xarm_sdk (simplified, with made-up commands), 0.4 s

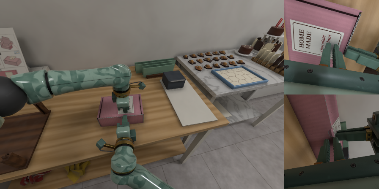R 485 24 870, 98 -3 -21, 21 0 98, 10. L 533 19 886, 9 0 -100, -100 3 -9, 7. Base. Head -8 44. Camera 175 -12 1319, 72 -10 -69, -14 -99 0
right.set_servo_cartesian([484.8, 23.7, 869.6, 101.9, 0.3, 88.1])
right.set_gripper_position(78)
left.set_servo_cartesian([533.1, 19.0, 885.7, -175.0, 0.3, -91.5])
left.set_gripper_position(56)
base.move(0.0, 0.0, 0.0)
head.move(-8.2, 43.6)

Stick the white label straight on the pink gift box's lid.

right.set_servo_cartesian([485.0, 23.9, 872.1, 101.9, 0.3, 88.2])
right.set_gripper_position(387)
left.set_servo_cartesian([529.1, 19.6, 884.7, -175.6, 0.5, -91.6])
left.set_gripper_position(368)
base.move(0.0, 0.1, 0.0)
